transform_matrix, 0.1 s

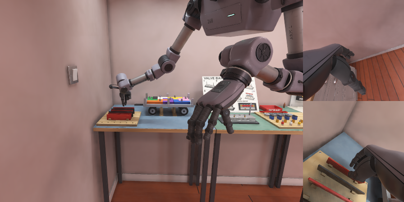R 369 -641 66, -1 0 -100, -38 -93 0, 13, tips 15 33 124, 22 61 125, 5 61 125, -11 40 66, -27 37 59. L 340 301 222, -1 9 -100, -100 4 2, 96, tips 15 12 123, 26 -105 124, 5 -106 125, -16 -106 122, -40 -102 103. Base. Camera 636 643 415, -35 -91 -24, -93 36 0
right matrix: 0.925 -0.379 -0.008 0.369 -0.379 -0.925 0.004 -0.641 -0.009 -0.001 -1.000 0.066; gripper: 0.013; thumb: 0.015 0.033 0.124; index: 0.022 0.061 0.125; middle: 0.005 0.061 0.125; ring: -0.011 0.040 0.066; little: -0.027 0.037 0.059
left matrix: -0.044 -0.999 -0.013 0.340 -0.995 0.042 0.092 0.301 -0.091 0.017 -0.996 0.222; gripper: 0.096; thumb: 0.015 0.012 0.123; index: 0.026 -0.105 0.124; middle: 0.005 -0.106 0.125; ring: -0.016 -0.106 0.122; little: -0.040 -0.102 0.103
base: 0.000 0.000 0.000

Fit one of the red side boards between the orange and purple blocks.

right matrix: 0.918 -0.397 0.004 0.371 -0.397 -0.918 0.000 -0.643 0.004 -0.001 -1.000 0.065; little: -0.027 0.037 0.060
left matrix: -0.044 -0.999 -0.013 0.340 -0.995 0.043 0.092 0.301 -0.091 0.017 -0.996 0.222
